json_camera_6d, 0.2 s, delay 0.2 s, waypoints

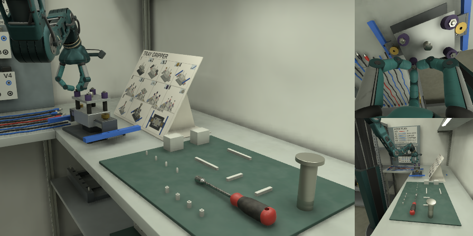R -342 -93 1180, 0 97 26, -15 26 -95, 14, tips 0 -15 137, 13 8 137, -13 8 137. Base. Camera 361, 0 -97 -26
{"arm": {"position": [-0.342, -0.093, 1.180], "rotation": [0.988, 0.042, -0.147, -0.153, 0.256, -0.954], "gripper": 0.014, "thumb": [0.000, -0.015, 0.137], "index": [0.013, 0.008, 0.137], "middle": [-0.013, 0.008, 0.137]}, "base": [0.000, 0.000, 0.000]}

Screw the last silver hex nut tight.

{"arm": {"position": [-0.341, -0.094, 1.179], "rotation": [0.985, 0.050, -0.166, -0.173, 0.251, -0.952], "gripper": 0.003, "thumb": [0.000, -0.010, 0.137], "index": [0.008, 0.005, 0.137], "middle": [-0.008, 0.005, 0.137]}, "base": [0.000, 0.000, 0.000]}
